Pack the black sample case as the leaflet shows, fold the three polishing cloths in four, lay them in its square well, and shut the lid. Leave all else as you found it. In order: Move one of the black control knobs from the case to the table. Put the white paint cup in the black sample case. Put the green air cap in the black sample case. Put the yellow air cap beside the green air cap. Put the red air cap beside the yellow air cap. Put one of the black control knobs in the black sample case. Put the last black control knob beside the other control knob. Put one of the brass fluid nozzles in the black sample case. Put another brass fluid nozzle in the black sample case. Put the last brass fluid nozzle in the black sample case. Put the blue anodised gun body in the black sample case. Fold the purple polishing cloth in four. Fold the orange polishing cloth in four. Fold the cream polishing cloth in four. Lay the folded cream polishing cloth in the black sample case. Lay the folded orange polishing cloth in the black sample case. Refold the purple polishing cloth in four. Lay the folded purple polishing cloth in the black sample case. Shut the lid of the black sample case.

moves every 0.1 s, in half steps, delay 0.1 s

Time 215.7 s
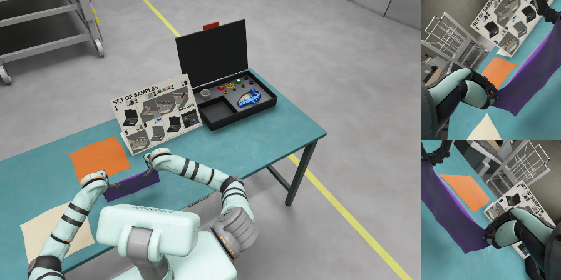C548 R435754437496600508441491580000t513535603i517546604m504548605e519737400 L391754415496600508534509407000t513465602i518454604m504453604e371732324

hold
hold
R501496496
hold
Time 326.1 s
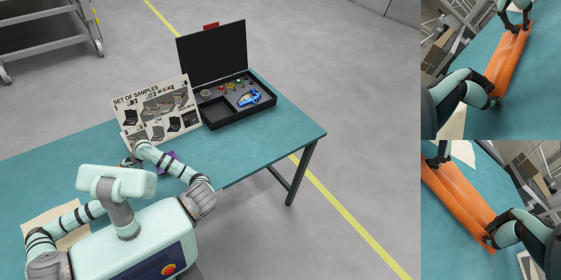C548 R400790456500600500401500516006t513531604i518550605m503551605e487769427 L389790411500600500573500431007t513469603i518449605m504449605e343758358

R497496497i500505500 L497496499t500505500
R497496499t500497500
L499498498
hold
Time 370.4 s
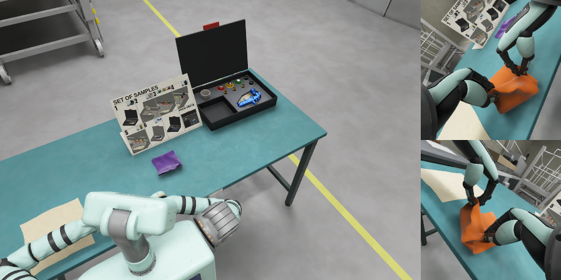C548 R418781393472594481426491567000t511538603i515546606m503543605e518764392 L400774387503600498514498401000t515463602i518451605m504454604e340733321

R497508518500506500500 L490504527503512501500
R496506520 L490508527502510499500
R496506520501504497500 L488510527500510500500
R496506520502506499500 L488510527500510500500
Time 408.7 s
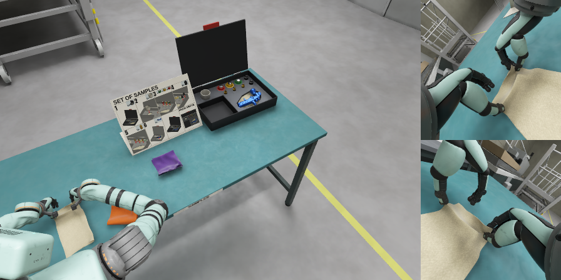C548 R348790415476596485426492567000t514538602i519546605m503544603e447754384 L332783401505600502526501403040t512487604i518434605m504435605e289727320

L504502499t500503500i500497500m500497500
L504508501t500502500i500498500
L504510499t500505500i500495500m500494500
L504510499m500496500
L502512499
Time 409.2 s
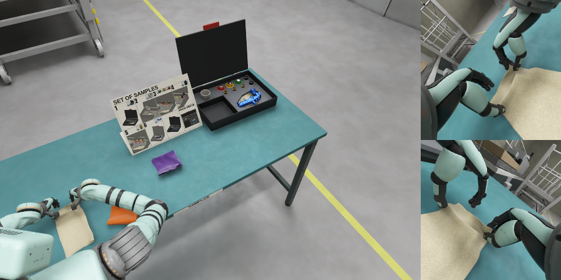C548 R348790415476596485426492567000t514538602i519546605m503544603e447754384 L332785401505600502526501403044t512489604i518432605m504432605e290728320

L501512497
L501510497
L500508500
L500506500
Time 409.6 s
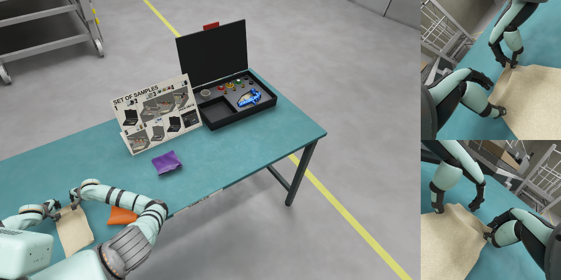C548 R348790415476596485426492567000t514538602i519546605m503544603e447754384 L333788401505600502526501403051t512492604i518429605m504429605e291730320

L501502497
hold
L499498498
hold
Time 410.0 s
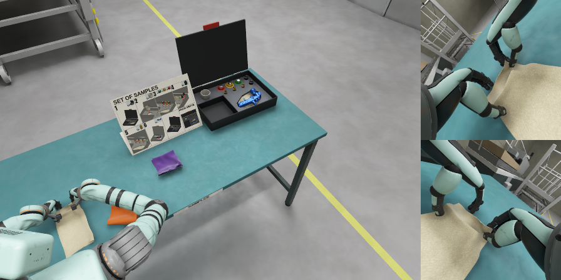C548 R348790415476596485426492567000t514538602i519546605m503544603e447754384 L333790401505600502526501403051t512492604i518429605m504429605e291730320

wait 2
L501500497
L501504497
L501504497
L499504498
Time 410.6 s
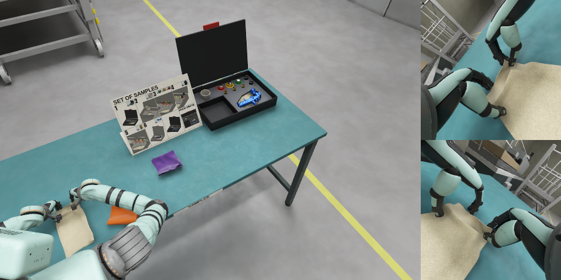C548 R348790415476596485426492567000t514538602i519546605m503544603e447754384 L333790401505600502526501403051t512493604i518429605m504429605e291731320

L499506498
hold
Lt501501500
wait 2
Lt501496500i500502500m500501500
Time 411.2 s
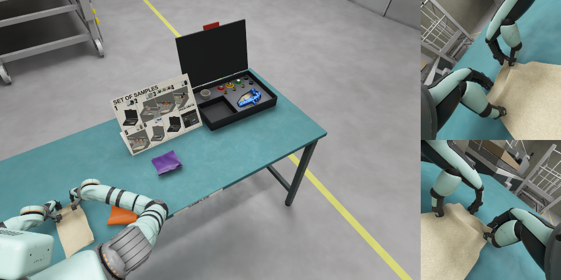C548 R348790415476596485426492567000t514538602i519546605m503544603e447754384 L333791401505600502526501403051t512493604i518429605m504429605e291731320

L501504497t501488500i500507500m500504500
L501504496t501481498i500512499m500506499
L501506496t502479497i500512499m500507499
L501506496501500502500t501482496i500511498m500508499
L501504496t501489498i500508499m500507500
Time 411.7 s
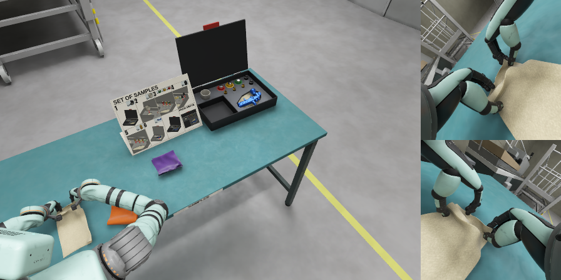C548 R348790415476596485426492567000t514538602i519546605m503544603e447754384 L333791401505600502526500403029t513478603i518440605m504434604e291731320

Lt500493499i500507499m500507500
L500504494t500498500i500503500
Lt500497500i500504500m500506500
L502504493t500500501i500501500m500504500
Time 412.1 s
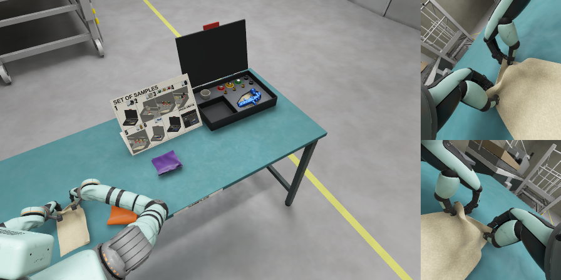C548 R348791415476596485426492567000t514538602i519546605m503544603e447754384 L333791401504600502526501403011t514468601i518448603m504441604e291732319

Lt500495499i500505499m500505500
L500504494t500497499i500504499
L500506494t500493498i499506499m500505500
L500506494t500493498i499506499
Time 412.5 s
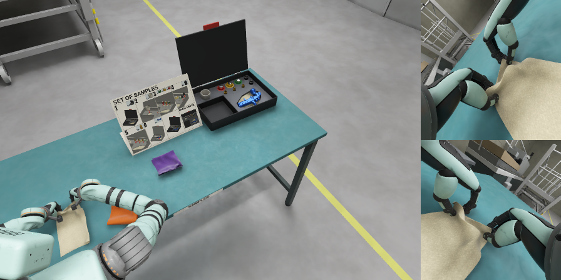C548 R348791415476596485426492567000t514538602i519546605m503544603e447754384 L333791400504600502526501403004t514465601i518450603m504446603e291732319

Li499506498m500505499
L500506494t500491497i500507498m500505499
L500506494i500508498m500506499
L500506494
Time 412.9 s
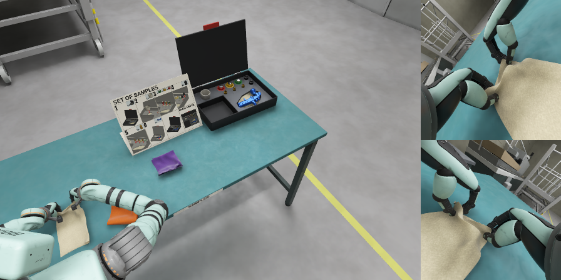C548 R348791415476596485426492567000t514538602i519546605m503544603e447754384 L333791399504600503526501403003t514465602i517451604m503447604e291732319

L499506492t501491496
L499506492t501490496i499509497m500506499
L500506494
Lt500489496
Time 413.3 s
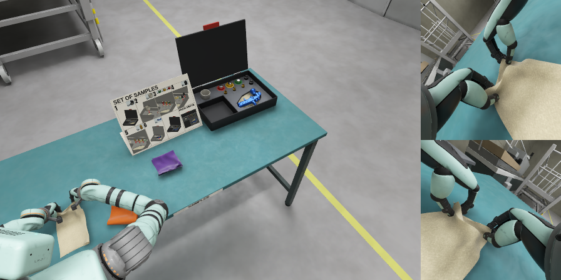C548 R348791415476596485426492567000t514538602i519546605m503544603e447754384 L333791399504600503526502403003t514465602i518451604m503448604e291732318

Lm501506498
hold
Li500510496
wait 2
R501490497 L500496494t501488495
R503480495 L502486493
R503472495 L501478496m500506498
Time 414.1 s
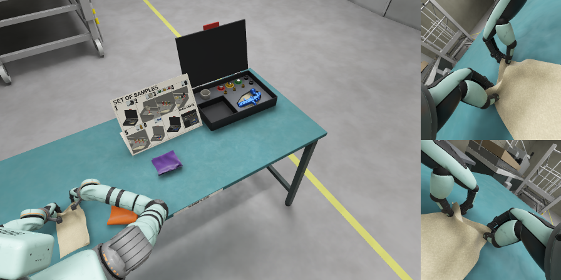C548 R348790414476596485426492567000t514538602i519546605m503544603e447754385 L334790398504600502526501403002t514465602i518451604m504449604e290732318

R504470494 L501474496
R503468495 L500474494
R503466497 L501470496
R502458499 L498464501
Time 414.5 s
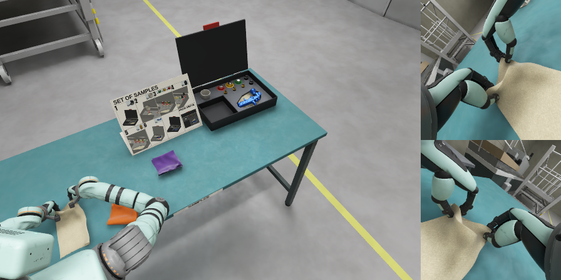C548 R348783414476596485426492567000t514538602i519546605m503544603e448752386 L334785398504600502526501403002t514465602i518451604m504450605e289730318

R500448500 L497456503
R498442501 L495452504
R501440502 L496450506
R500438500 L494446506
